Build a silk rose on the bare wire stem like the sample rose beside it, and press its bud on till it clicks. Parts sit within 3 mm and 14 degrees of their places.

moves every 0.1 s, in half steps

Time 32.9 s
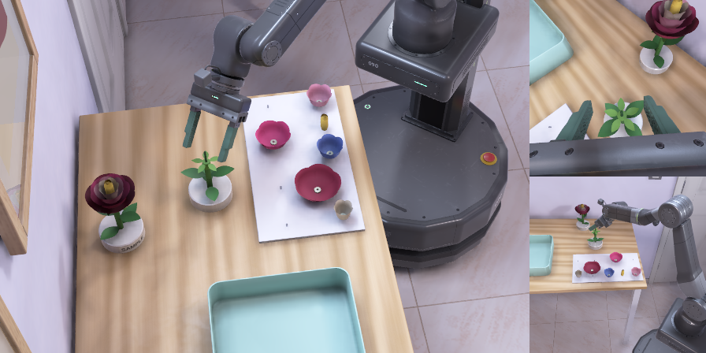C552 R462829524468575442413501549069e547742608

R550470499500476500500
R563492500500468500500
R576504500501464502500
R581510500502462499500
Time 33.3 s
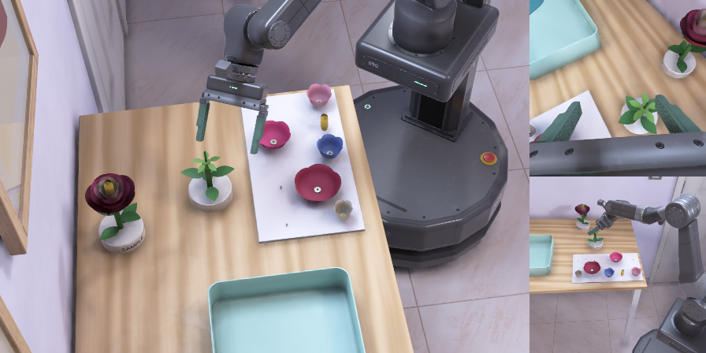C552 R475827524480575437404500529108e551738612

R582512502502462499500
R582512502500464500500
R584512501500464500500
R582512502500462500500
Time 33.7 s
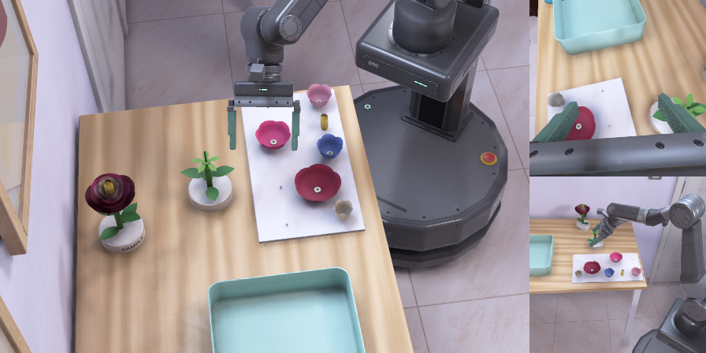C552 R493829524498575434400499502108e555736615

R581514503502462499500
R574518504502462499500
R566526504500464500500
R556534504499470498500
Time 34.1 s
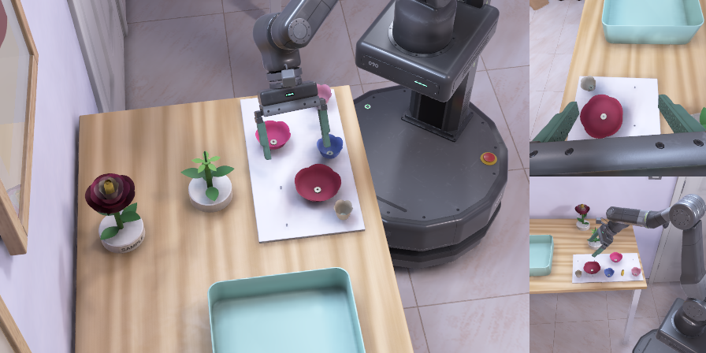C552 R509834524517575436403499474108e556736614

R548544503500476497500
R537562502502486499500
R527574502
R515566503
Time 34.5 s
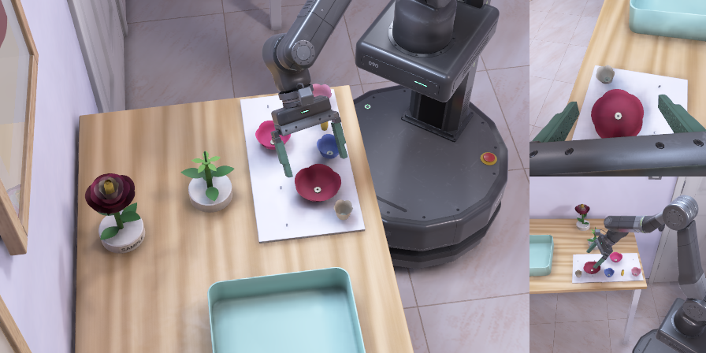C552 R517847525524575439407500463108e553739608

R507546502
R501522502
hold
hold
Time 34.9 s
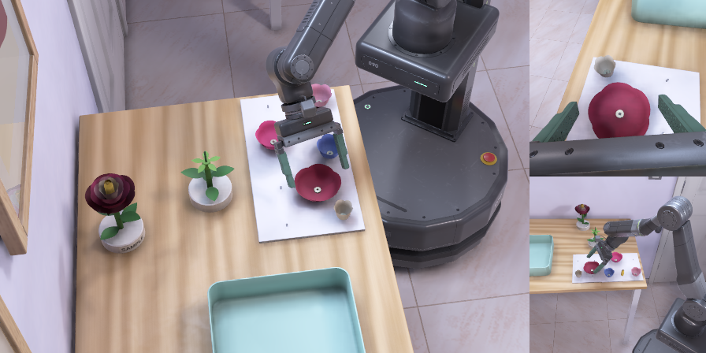C552 R518853525524575439407500463108e551741606

R501498502
R501500502
R501512502
R501526502
R501530502
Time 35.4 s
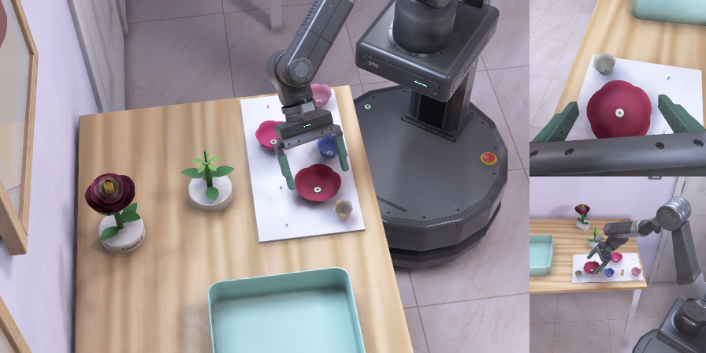C552 R518856525524575439407500463108e550742604

R501526502
R501514502
hold
hold
R501498502500500500478
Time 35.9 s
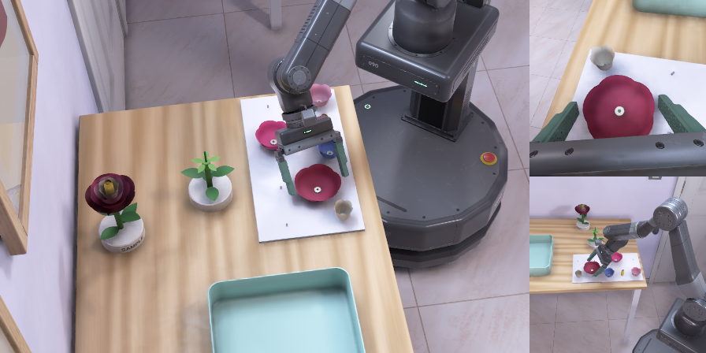C552 R518860525524575439407500463108e548744602

hold
hold
hold
hold
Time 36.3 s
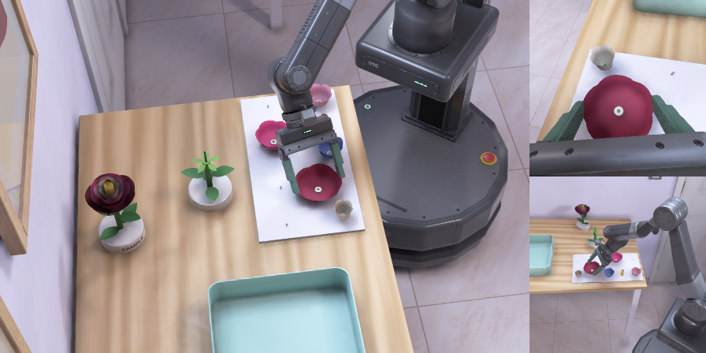C552 R518860525524575439407500463090e548744603

hold
hold
R501498502498500501495
hold
R501498502500500500500
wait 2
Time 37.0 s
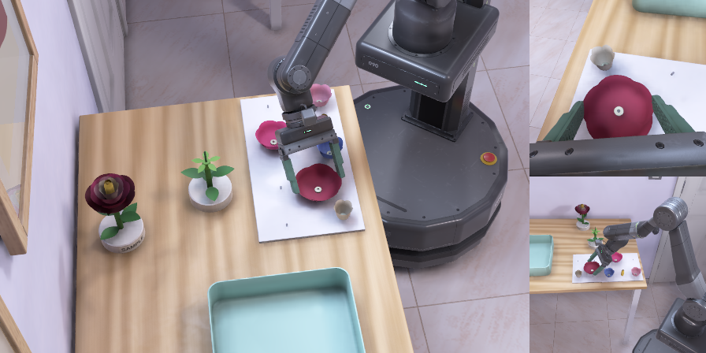C552 R518860525524575439407500463090e548744603

R500480500
R498462501
R488446501500506500500
R473440501500514500500
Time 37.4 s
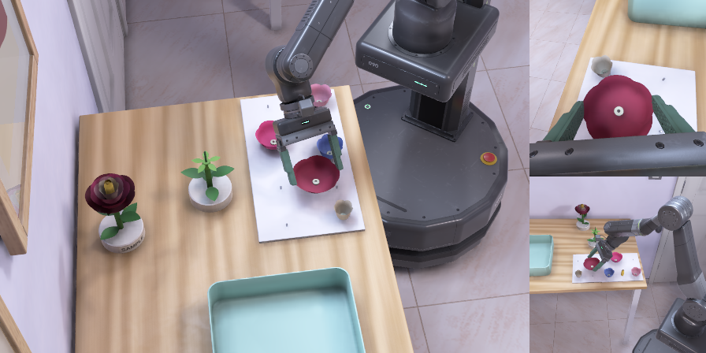C552 R516851525522575438406500466090e551741606

R452444499500524500500
R436452502500532500500
R427456501498538501500
R427456501498538501500
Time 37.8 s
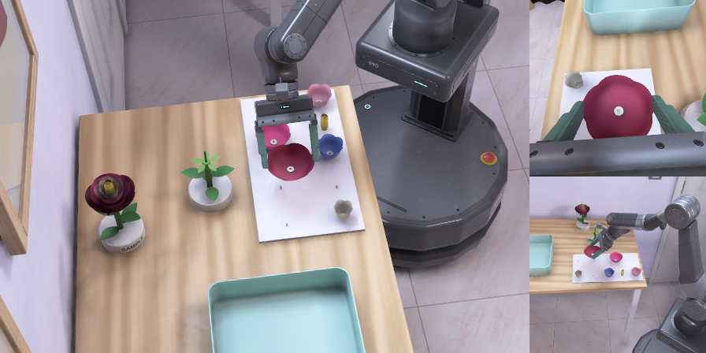C552 R502841525507575434400500490090e553738611

R426456502500538500500
R424456503500538500500
R426458502500538503500
R427456501500538503500
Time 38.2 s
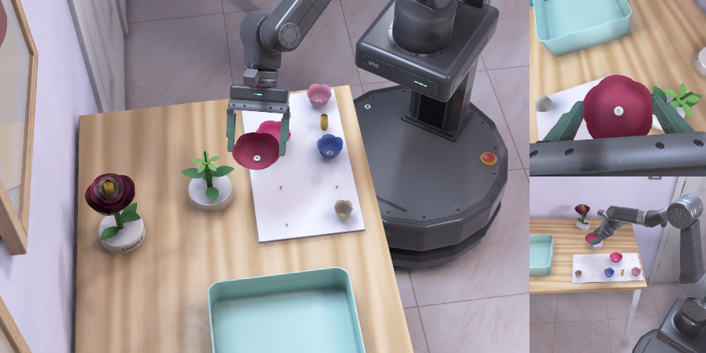C552 R485832525488575435402500518090e553737613

R428456502500538500500
R428460505500538500500
R428466505498538501500
R432472504498532501500
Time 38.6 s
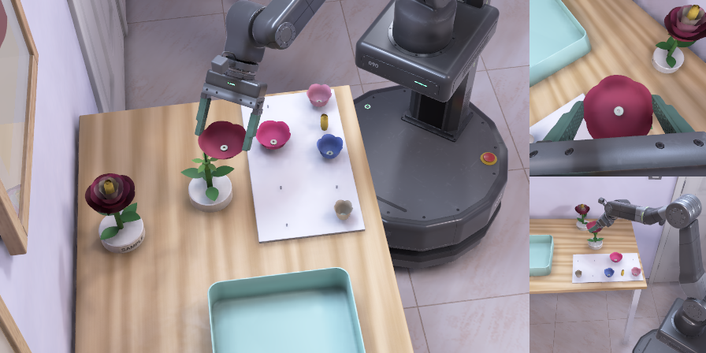C552 R469824525471575441411501545090e552738612

R444486503501520502500
R457498503
R477504503
R494500502
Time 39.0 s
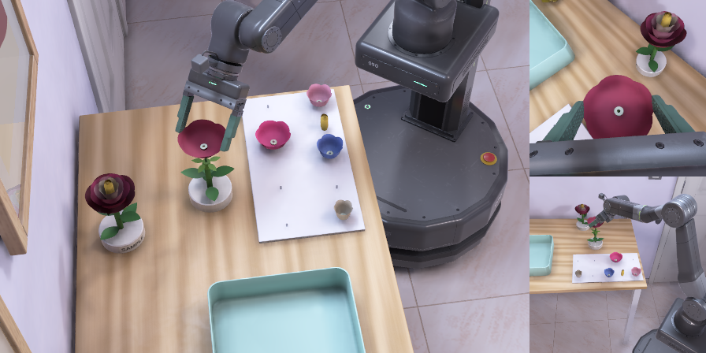C552 R461823526467576443413500550090e548740610

hold
hold
R503508500
R503516500
R503516500
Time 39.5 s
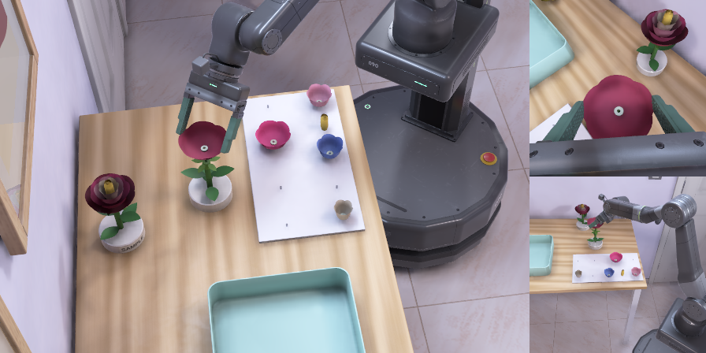C552 R461825526467576443413500550090e548741609

R503510500
R501506502
hold
hold
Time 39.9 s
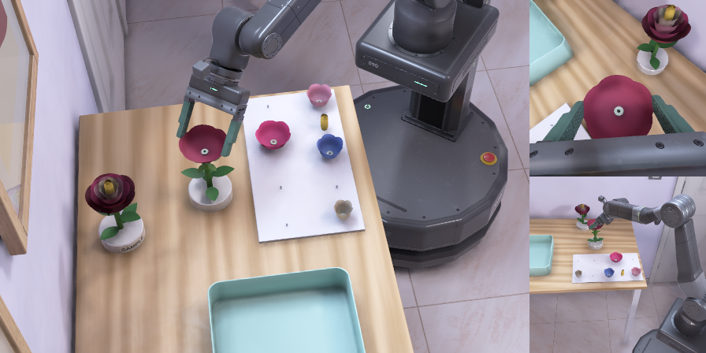C552 R461827526467576443413500550090e547741609

hold
R504512502
R503526500
R501528502
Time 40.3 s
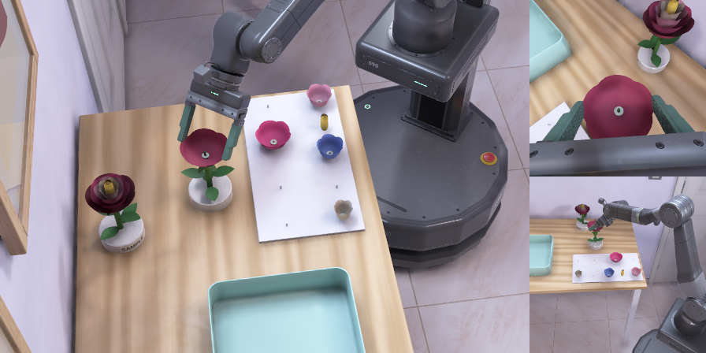C552 R461831526467576443413500550090e546742608

R501520502500500500511
R501510502
hold
hold
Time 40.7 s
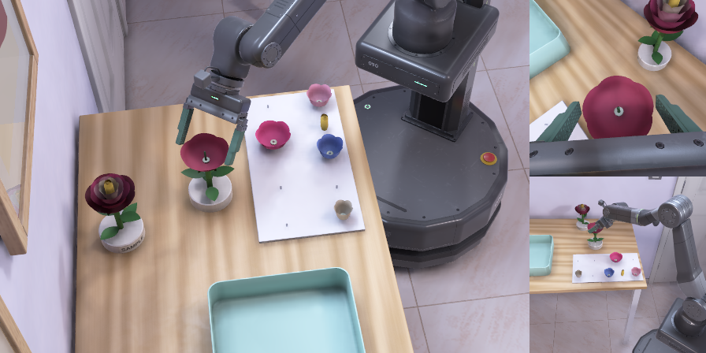C552 R461833526467576443413500550101e545743607

hold
hold
R504480502
R508464507498498501487
R529478528500492500500
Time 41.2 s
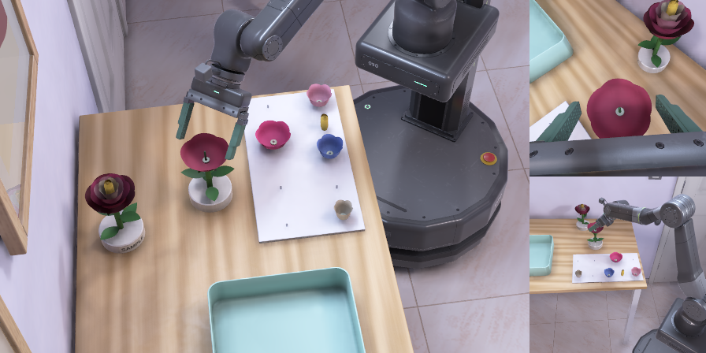C552 R462829527468575443413500549101e547741609

R551504549500486500500
R564522560500484500500
R567532564502482499500
R567536564502482499500
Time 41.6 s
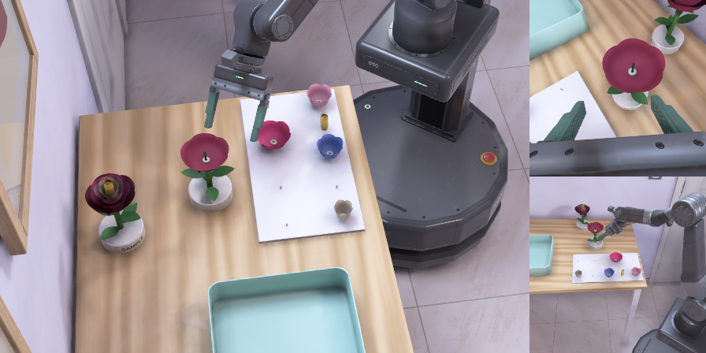C552 R476834540475575439407499537088e552735617

R567536564502482499500
R567536564502482499500
R566538563502482499500
R558544556502484499500
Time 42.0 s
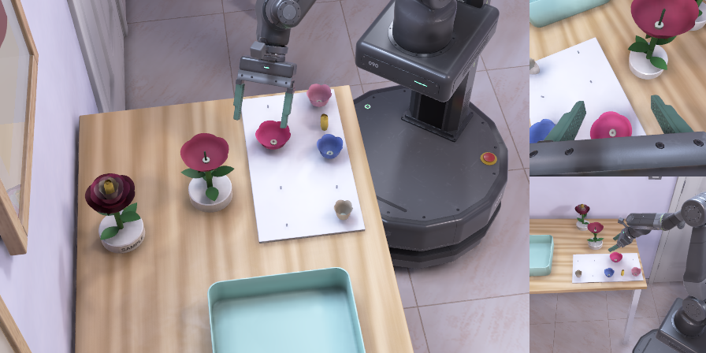C552 R490843553483576437403500525088e556732625

R547550545502486499500
R527546525
R509538508
R503522500
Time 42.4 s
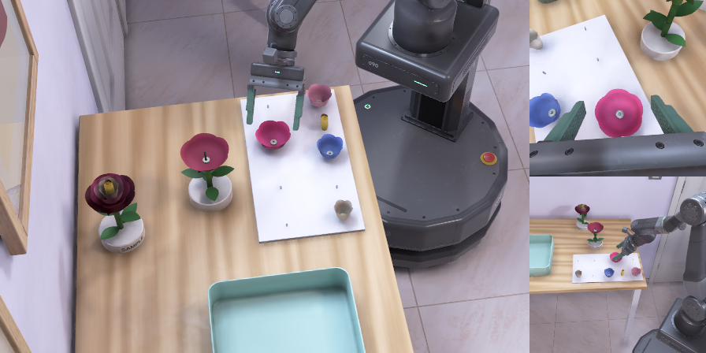C552 R495852558487576437402500520088e553733624

hold
hold
R501510502500498500500
R501522502
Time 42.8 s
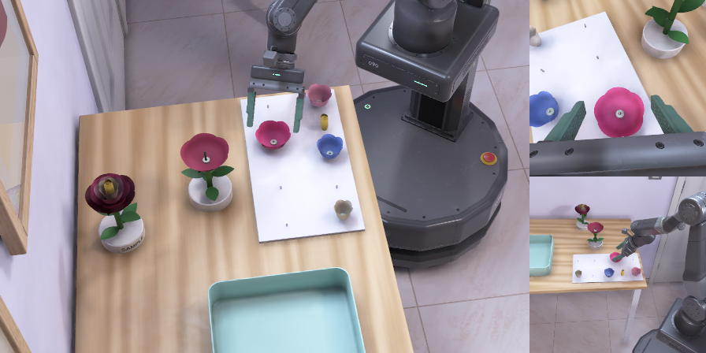C552 R495854558487576437402500520088e552734623

R501526502
R501522502
R501512502
R501504502
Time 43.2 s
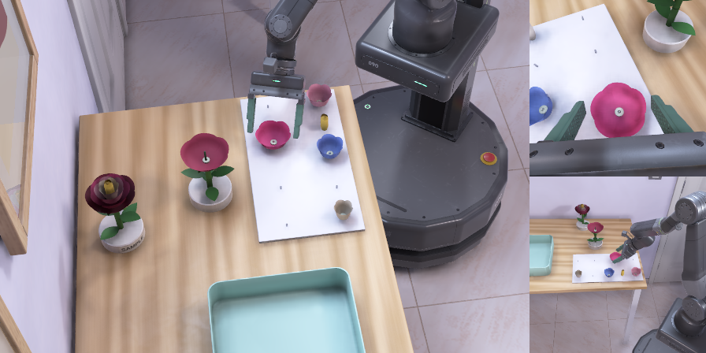C552 R495858558487576437402500520088e549735621

hold
R501498502500500500478
hold
hold
hold
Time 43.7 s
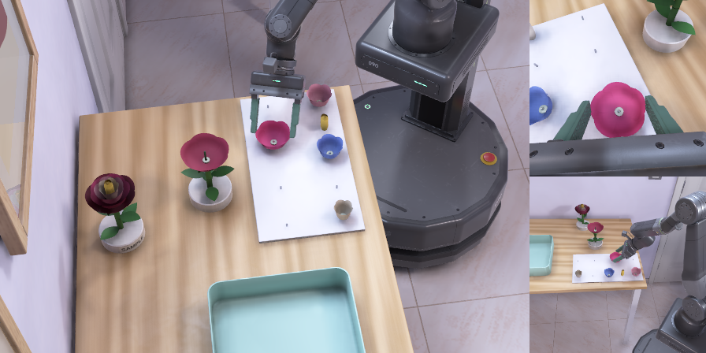C552 R495858558487576437402500520071e549735621

hold
hold
R503500500500500500494
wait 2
R500482500
R500462500
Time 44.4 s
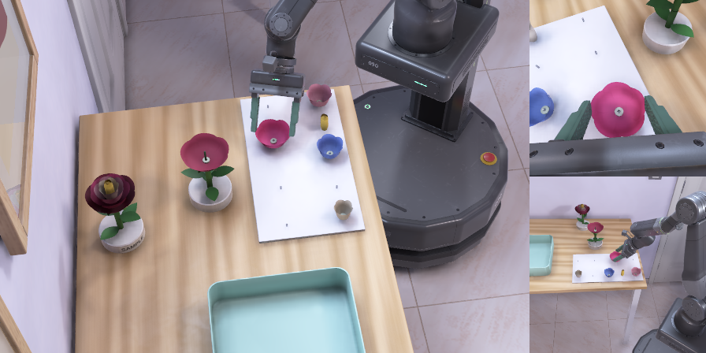C552 R495856558487576437402500520071e549735622

R496438495
R487422487
R471418472498508501500
R456424456498518501500
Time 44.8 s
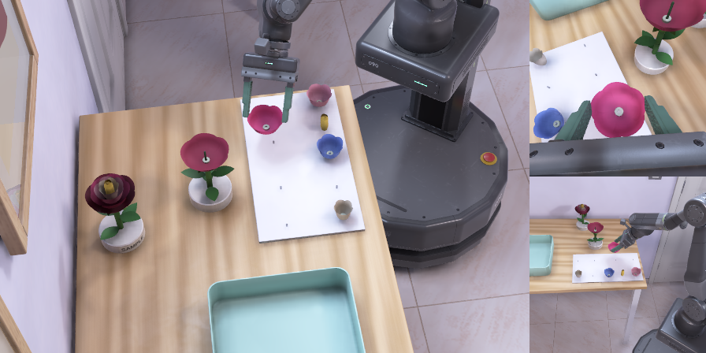C552 R490840553485576437403500524071e557731626

R444432444500522500500
R438436439500522500500
R435440439498524501500
R438440439498524501500
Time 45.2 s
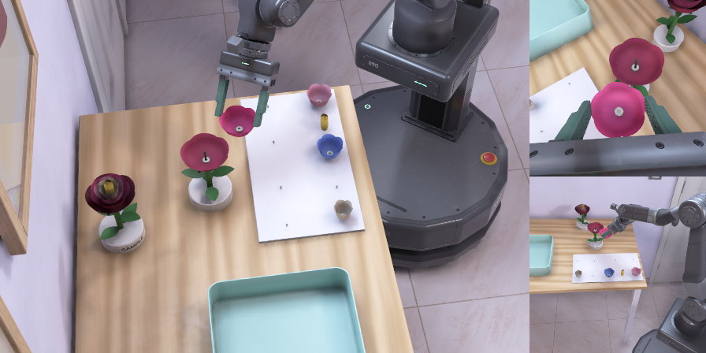C552 R476826540475576441408500540071e557733622

R439450441498522501500
R442462444498518501500
R453486455500512500500
R470506470
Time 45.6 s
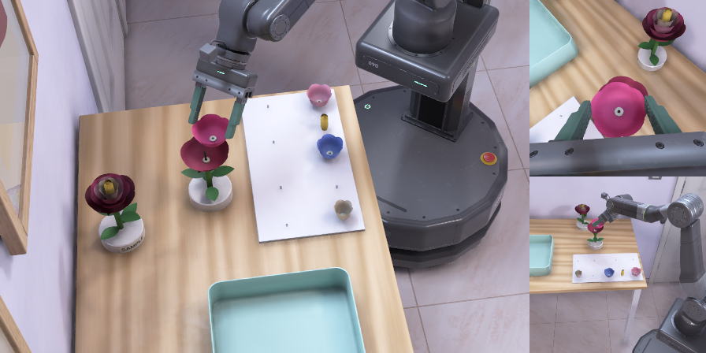C552 R465821529468577444413500550071e552737614

R486508485
hold
hold
hold
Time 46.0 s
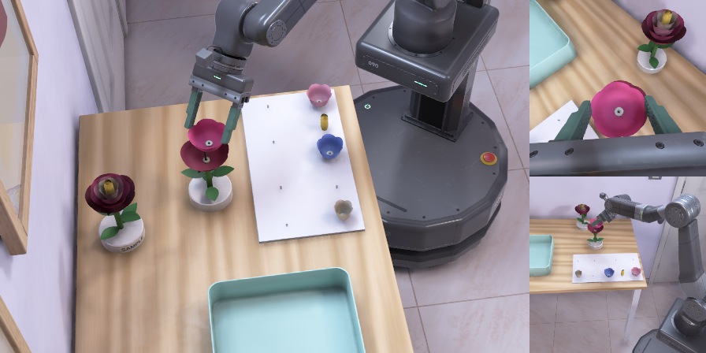C552 R464822528468577444413500550071e550739612

R494504495
R486508488
R490510490
R498508497
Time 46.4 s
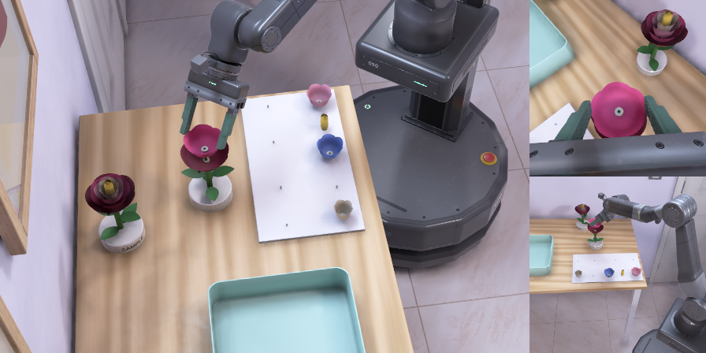C552 R461823526468577444413500550071e548740610

R501508502
R501510502
hold
hold
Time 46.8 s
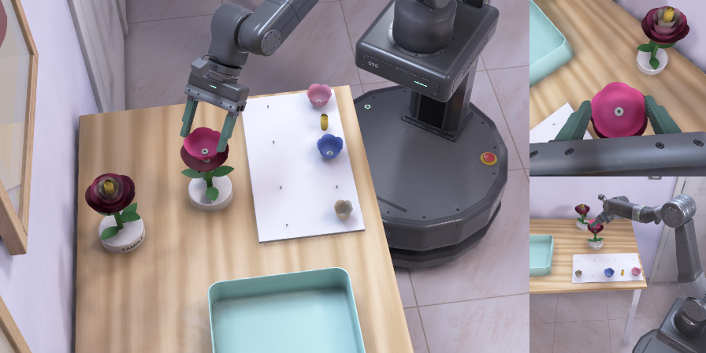C552 R461825526468577444413500550071e547741609

hold
R501510502
R501522502
R501524502
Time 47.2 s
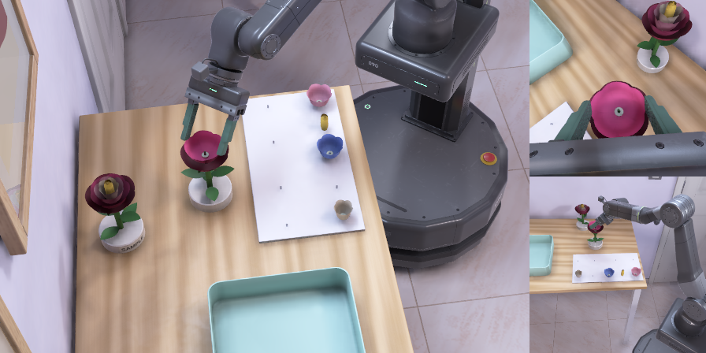C552 R461829526468577444413500550071e547741609

R503516500498500501511
hold
R503500500500500500500
R501498502
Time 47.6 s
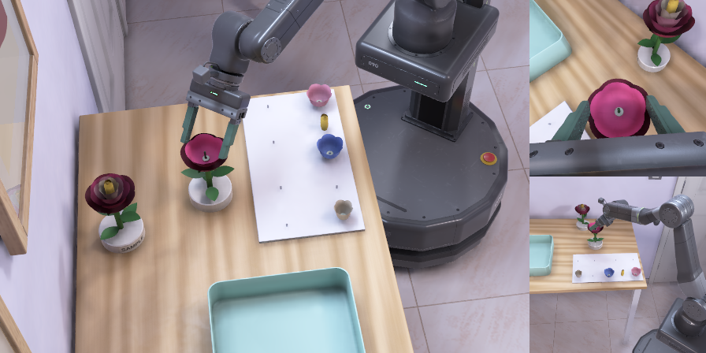C552 R461830526468576444413500550082e546742608

hold
hold
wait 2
R502478503
R508462507500498500487
